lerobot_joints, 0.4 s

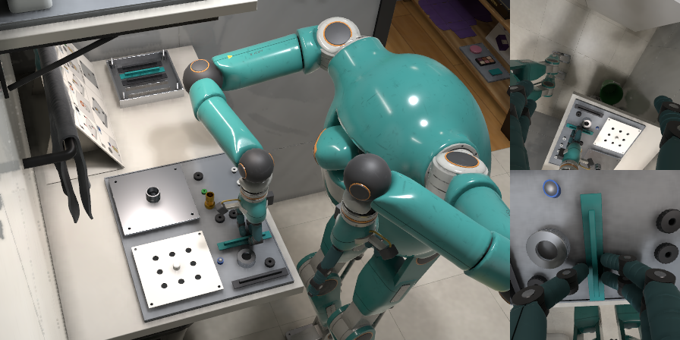R joints 86 33 -70 111 -100 93 11, 359 1 34, 0 0 -100, -10 -99 0, 12, tips 0 -15 145, 12 14 146, -12 14 147. L joints 112 96 -64 115 -58 109 66, 339 320 319, -1 0 -100, 96 26 -1, 126, tips 0 75 145, 12 -74 147, -12 -74 147. Torso joints 468. Base. Camera 849 885 1350, -33 -59 -74, -90 42 6
{"right_j1.pos": 86.4, "right_j2.pos": 32.7, "right_j3.pos": -70.3, "right_j4.pos": 111.1, "right_j5.pos": -99.9, "right_j6.pos": 92.8, "right_j7.pos": 10.5, "right_grip.pos": 10, "right_thumb_x.pos": 0.0, "right_thumb_y.pos": -15.4, "right_thumb_z.pos": 145.2, "right_index_x.pos": 11.5, "right_index_y.pos": 14.2, "right_index_z.pos": 146.4, "right_middle_x.pos": -11.5, "right_middle_y.pos": 14.1, "right_middle_z.pos": 146.7, "left_j1.pos": 111.8, "left_j2.pos": 95.6, "left_j3.pos": -63.9, "left_j4.pos": 114.6, "left_j5.pos": -58.1, "left_j6.pos": 109.5, "left_j7.pos": 66.4, "left_grip.pos": 100, "left_thumb_x.pos": 0.0, "left_thumb_y.pos": 75.1, "left_thumb_z.pos": 145.4, "left_index_x.pos": 11.5, "left_index_y.pos": -74.0, "left_index_z.pos": 146.6, "left_middle_x.pos": -11.5, "left_middle_y.pos": -74.0, "left_middle_z.pos": 146.6, "t1.pos": 468.4, "forward.pos": 0.0, "left.pos": 0.0, "turn_left.pos": 0.0}

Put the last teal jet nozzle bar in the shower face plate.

{"right_j1.pos": 86.4, "right_j2.pos": 32.7, "right_j3.pos": -70.3, "right_j4.pos": 111.0, "right_j5.pos": -100.0, "right_j6.pos": 92.8, "right_j7.pos": 10.5, "right_grip.pos": 2, "right_thumb_x.pos": 0.0, "right_thumb_y.pos": -11.4, "right_thumb_z.pos": 145.2, "right_index_x.pos": 11.5, "right_index_y.pos": 9.2, "right_index_z.pos": 146.4, "right_middle_x.pos": -11.5, "right_middle_y.pos": 9.1, "right_middle_z.pos": 146.7, "left_j1.pos": 111.8, "left_j2.pos": 95.6, "left_j3.pos": -63.9, "left_j4.pos": 114.6, "left_j5.pos": -58.1, "left_j6.pos": 109.5, "left_j7.pos": 66.4, "left_grip.pos": 100, "left_thumb_x.pos": 0.0, "left_thumb_y.pos": 75.1, "left_thumb_z.pos": 145.4, "left_index_x.pos": 11.5, "left_index_y.pos": -74.0, "left_index_z.pos": 146.6, "left_middle_x.pos": -11.5, "left_middle_y.pos": -74.0, "left_middle_z.pos": 146.6, "t1.pos": 468.4, "forward.pos": -0.2, "left.pos": -0.2, "turn_left.pos": 0.0}
